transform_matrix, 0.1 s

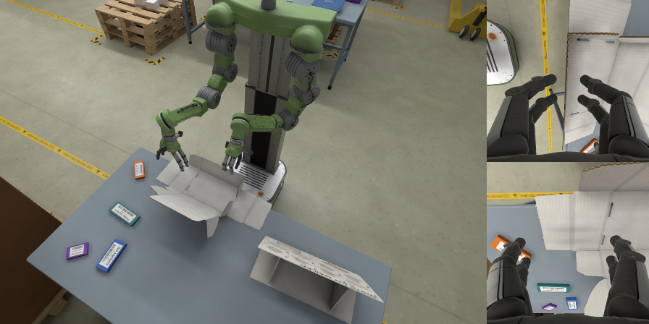R 546 -228 915, 15 -1 -99, 0 100 -1, 126, tips 19 -74 146, 18 74 147, -18 74 147, -18 -74 147. L 433 42 896, 36 -1 -93, 93 2 36, 35, tips 18 26 146, 18 -25 147, -18 -25 147, -18 25 147. Base. Camera 1079 416 1959, -54 -25 -80, -46 89 2
right matrix: -0.989 0.003 0.150 0.546 0.001 1.000 -0.011 -0.228 -0.150 -0.011 -0.989 0.915; gripper: 0.126; thumb: 0.019 -0.074 0.146; index: 0.018 0.074 0.147; middle: -0.018 0.074 0.147; ring: -0.018 -0.074 0.147
left matrix: -0.019 0.934 0.357 0.433 1.000 0.023 -0.007 0.042 -0.015 0.356 -0.934 0.896; gripper: 0.035; thumb: 0.018 0.026 0.146; index: 0.018 -0.025 0.147; middle: -0.018 -0.025 0.147; ring: -0.018 0.025 0.147
base: 0.000 0.000 0.000

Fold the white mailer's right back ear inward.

right matrix: -0.989 0.003 0.150 0.546 0.002 1.000 -0.011 -0.228 -0.150 -0.011 -0.989 0.915
left matrix: -0.159 0.929 0.335 0.444 0.986 0.169 -0.001 0.041 -0.058 0.330 -0.942 0.911; gripper: 0.066; thumb: 0.018 0.043 0.146; index: 0.018 -0.043 0.147; middle: -0.018 -0.043 0.147; ring: -0.018 0.043 0.147
